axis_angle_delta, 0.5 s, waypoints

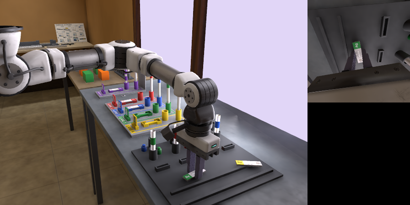R 584 -349 823, 0 1 -100, 8 100 1, 19. Base. Camera 147 -703 1239, 60 72 -36, 77 -64 -1

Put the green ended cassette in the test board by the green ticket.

position: 0.9 2.7 9.6; rotation: 0.00 0.01 -1.00 25.9; gripper: 1.5
base: 0.0 0.0 0.0
